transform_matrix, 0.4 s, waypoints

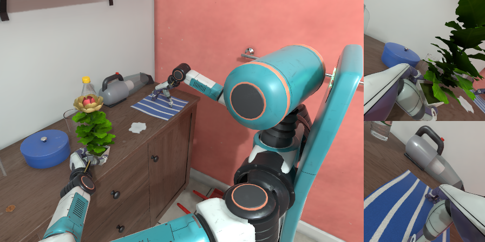R 705 -402 15, -1 0 -100, 100 -1 -1, 93, tips 15 -10 122, 21 103 119, 4 105 123, -13 105 119, -28 102 98. L 645 95 44, 14 -93 -34, -99 -14 -2, 57, tips 15 -6 122, 21 -80 123, 4 -76 123, -12 -82 120, -28 -88 104. Camera 48 513 659, 41 -72 -56, -85 -53 6
right matrix: 0.005 1.000 -0.007 0.705 1.000 -0.005 0.002 -0.402 0.002 -0.007 -1.000 0.015; gripper: 0.093; thumb: 0.015 -0.010 0.122; index: 0.021 0.103 0.119; middle: 0.004 0.105 0.123; ring: -0.013 0.105 0.119; little: -0.028 0.102 0.098
left matrix: 0.027 -0.990 0.139 0.645 -0.342 -0.140 -0.929 0.095 0.939 -0.022 -0.342 0.044; gripper: 0.057; thumb: 0.015 -0.006 0.122; index: 0.021 -0.080 0.123; middle: 0.004 -0.076 0.123; ring: -0.012 -0.082 0.120; little: -0.028 -0.088 0.104

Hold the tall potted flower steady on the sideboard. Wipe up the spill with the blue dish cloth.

right matrix: 0.005 1.000 -0.007 0.705 1.000 -0.005 0.002 -0.402 0.002 -0.007 -1.000 0.012; gripper: 0.089; thumb: 0.015 -0.005 0.122; index: 0.021 0.099 0.120; middle: 0.004 0.100 0.123; ring: -0.013 0.100 0.119; little: -0.028 0.099 0.100
left matrix: 0.027 -0.990 0.139 0.645 -0.342 -0.140 -0.929 0.094 0.939 -0.023 -0.342 0.044; gripper: 0.040; thumb: 0.015 -0.016 0.121; index: 0.021 -0.075 0.123; middle: 0.004 -0.075 0.122; ring: -0.012 -0.072 0.120; little: -0.028 -0.086 0.105
